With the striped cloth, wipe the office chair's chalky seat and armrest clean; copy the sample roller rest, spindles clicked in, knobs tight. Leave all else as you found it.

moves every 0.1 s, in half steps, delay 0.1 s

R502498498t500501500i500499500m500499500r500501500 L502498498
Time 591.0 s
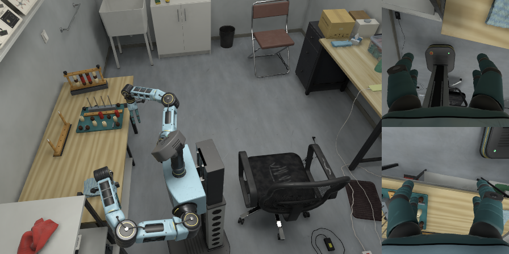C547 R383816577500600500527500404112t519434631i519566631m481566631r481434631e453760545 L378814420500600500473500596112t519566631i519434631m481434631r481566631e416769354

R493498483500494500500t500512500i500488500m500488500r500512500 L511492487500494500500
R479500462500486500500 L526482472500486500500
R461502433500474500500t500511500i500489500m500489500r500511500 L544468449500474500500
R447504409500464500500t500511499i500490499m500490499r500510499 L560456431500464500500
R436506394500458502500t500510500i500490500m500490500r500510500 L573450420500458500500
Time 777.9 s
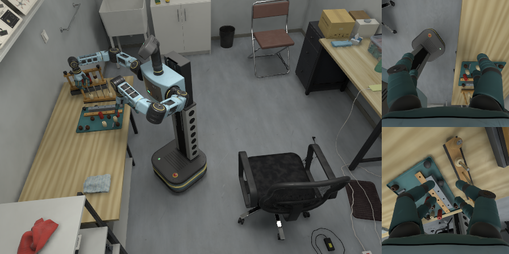C547 R271815657504600498540500592037t519473631i519526631m481526631r481474631e338768692 L382779550500600500400500492112t519566631i519434631m481434631r481566631e439740502

R524536384497500492500e467524457
R523544386497500492500
R521546385495500494500
R521548387495500494500
R523548388495500494500
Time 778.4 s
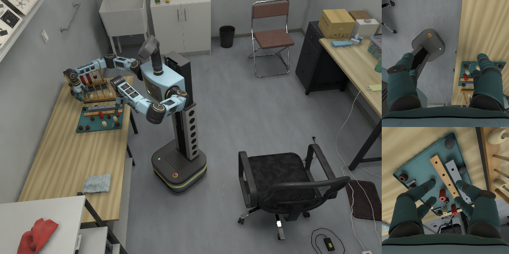C547 R276825632510599496540500592037t519473631i519526631m481526631r481474631e331774681 L382779550500600500400500492112t519566631i519434631m481434631r481566631e439740502

R523548388497500492500
R523548388497500492500
R521548387497500494500
R521546387495500494500
R521544391
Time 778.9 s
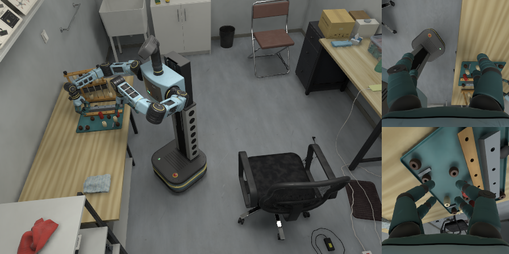C547 R280837604517598493540500592037t519473631i519526631m481526631r481474631e325782665 L382779550500600500400500492112t519566631i519434631m481434631r481566631e439740502

R519538409496500496500
R516530429
R511516459498500498500
hold
R504500496
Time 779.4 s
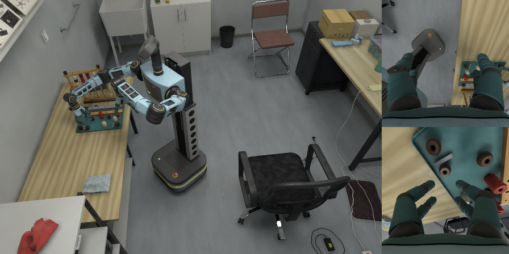C547 R283842593519598492540500592037t519473631i519526631m481526631r481474631e324785654 L382779550500600500400500492112t519566631i519434631m481434631r481566631e439740502

hold
R502498500
R502502500
R504522500
R506546500
R506562500
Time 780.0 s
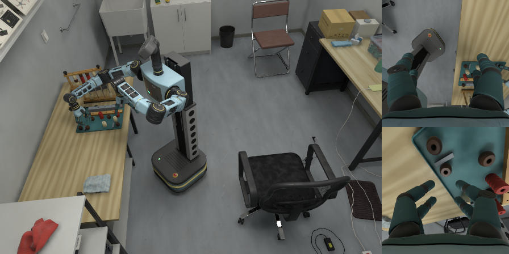C547 R283844593519598492540500592037t519473631i519526631m481526631r481474631e325787653 L382779550500600500400500492112t519566631i519434631m481434631r481566631e439740502

R504566500
R502554500
R502538500
R504518500
hold
